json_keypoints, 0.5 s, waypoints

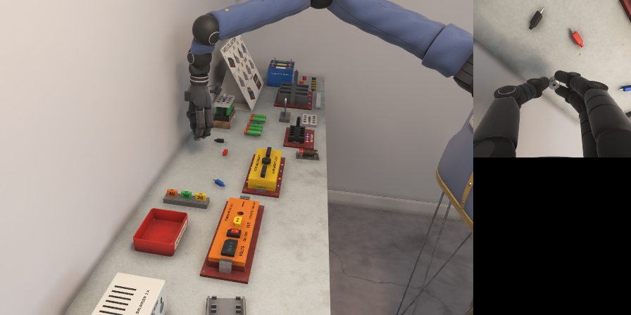R 919 -319 82, 3 0 -100, -58 82 -2, 8, tips 0 -16 176, 15 14 177, -15 16 178. Base. Camera 711 946 670, 5 -88 -47, -100 -8 4
{"arm": {"points": [916.2, -318.7, 201.8, 927.7, -330.7, 82.1, 911.3, -307.5, 81.6], "thumb": [0.0, -16.0, 175.9], "index": [15.2, 13.5, 177.5], "middle": [-15.2, 16.2, 178.3]}, "base": [0.0, 0.0, 0.000]}

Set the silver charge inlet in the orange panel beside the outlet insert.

{"arm": {"points": [825.6, -223.7, 252.5, 878.8, -229.2, 144.6, 865.2, -215.6, 139.1], "thumb": [0.0, 3.5, 166.9], "index": [15.2, -1.6, 170.9], "middle": [-15.2, -2.8, 170.8]}, "base": [0.0, -0.1, -0.001]}
